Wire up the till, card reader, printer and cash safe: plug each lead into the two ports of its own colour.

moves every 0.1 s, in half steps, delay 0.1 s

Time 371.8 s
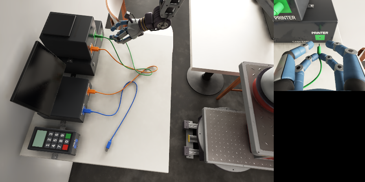C566 R481675406415553506507501600028t518479647i518523646m482506646r482490647e558554382

hold
R487500502501500502500
R476500505501500506500
R474502506
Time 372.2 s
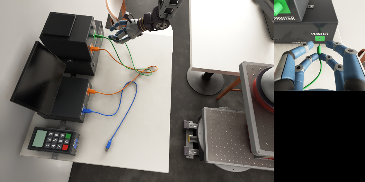C566 R479675406415552506507500600028t518479647i518523646m482506646r482490647e557554381

R482500505
R487500500
R491500500
R492500502
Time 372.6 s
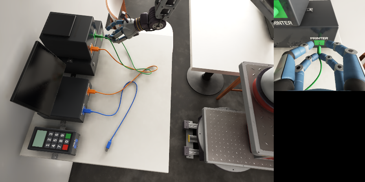C566 R475675407414550506507500600028t518479647i518523646m482506646r482490647e556556381

R494500501
R493500499
R491500500
R489500501
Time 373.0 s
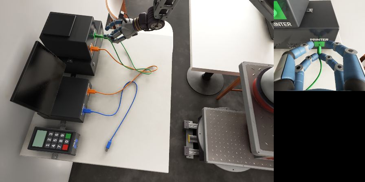C566 R474675407414551506507500600028t518479647i518523646m482506646r482490647e555557381

R487498502
R489498501501500502500
hold
hold
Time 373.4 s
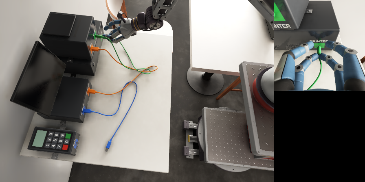C566 R472675407414551506507500600028t518479647i518523646m482506646r482490647e555557380

hold
R490498503
R486496503499500503500
R481494503500500504500
R477494503
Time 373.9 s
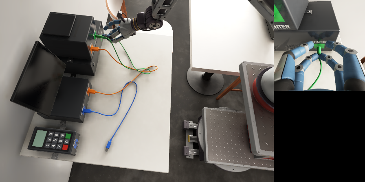C566 R472675407414550506508500600028t518479647i518523646m482506646r482490647e555557380

R475494504
R473494505501500506500
R470492504
R468490503
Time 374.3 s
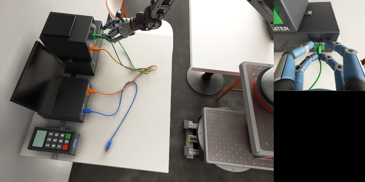C566 R470675408414550506508501600028t518479647i518523646m482505645r482489646e554558380

R468490503
R470492504
R485500501502500504500i500501502
R497502499503498501500t501499501i500502504
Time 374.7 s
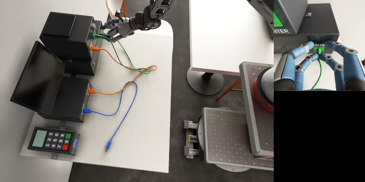C566 R470674408413550507508501600027t518479646i518522645m482505645r482490646e554558380

R504504498502498499500i500500504
R508508498t501499500
Ri500501503
Rt500500499i500501500
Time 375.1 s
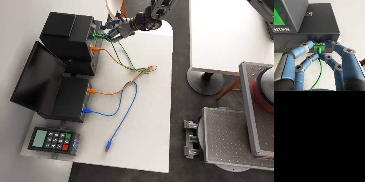C566 R470674408413549507508500600028t519478647i518522649m482506646r482491646e554557380

hold
Ri500504497
R502504499499500498500i500501498m500489495r500510496
Ri500499500m500496498r500504498
Ri500499502m500501500r500499500
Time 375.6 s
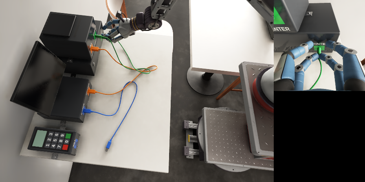C566 R470674408413550507507500600030t519478646i518524647m482506646r482491647e554557380

R502504499499500498500t500499500
R503502501i500501501m500501500
R503494501r500499500
R507484501t500501500
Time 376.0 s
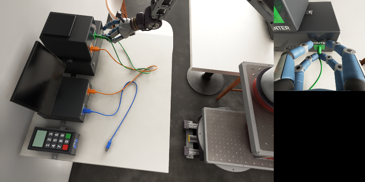C566 R471675407414550506507500600030t519478646i518524649m482507646r482490646e554557380

R513470498t500502500i500499500m500502500r500498500
R517462498t500503500i500497499m500506500r500495500
R523458497i500496498m500509500r500493500
R528462497t500502500i500496498m500509500r500494500
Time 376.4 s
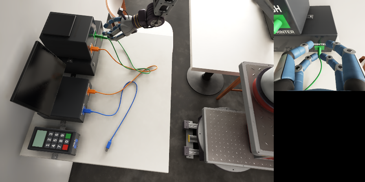C566 R473669407414550507508500600028t519479646i518523648m482509646r482488646e557552379

R519476497i500497499m500507501
hold
hold
hold
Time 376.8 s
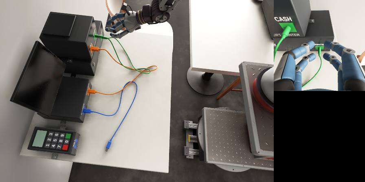C566 R477664407414550507508500600022t519481646i518519647m482518647r482482646e560546379

R497476486501490493500
R498450470499478485500
R499430449500472482500
R499430431502472481500
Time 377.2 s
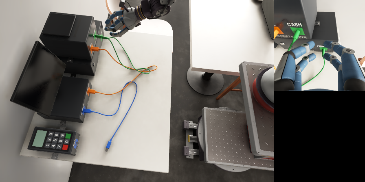C566 R477658402417556498498500600021t519481646i518519647m482518647r482482646e561541376

R497428419502472481500
R498434416503472483500
R500440411504472485500
R500446406503472487500
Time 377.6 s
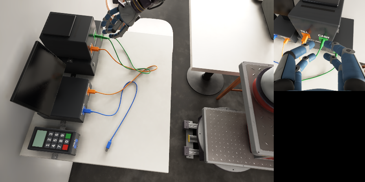C566 R477644384427566483477499597021t519481646i518519647m482518647r482482646e566526365

R499452404503470487500
R500460402504470489500
R501468399503468492500
R502478396502466495500
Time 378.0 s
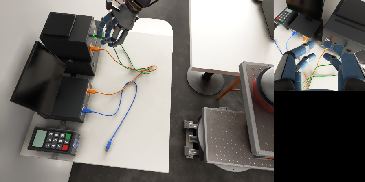C566 R478634363437573471457499590021t519481646i518519647m482518647r482482646e568516354

R503490395501464497500
R504500393497464499500
R503512395496466502500
R504524397496466504500
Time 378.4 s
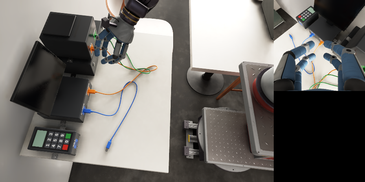C566 R479633340448574457436500577021t519481646i518519647m482518647r482482646e567514345

R505536399492468506500
R504544402490470507500
R504552406490472507500
R504558411490474507500
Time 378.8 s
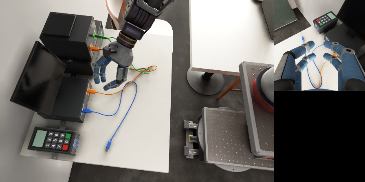C566 R480640319456569442420500560021t519481646i518519647m482518647r482482646e560519340

R503564413489476505500
R503568416489476505500
R504574419489478505500
R503576427489480505500
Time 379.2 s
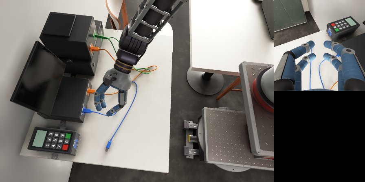C566 R481654300465563430411500545021t519481646i518519647m482518647r482482646e548530335

R501578435491484504500
R499576445493488504500
R500564460
R498546479
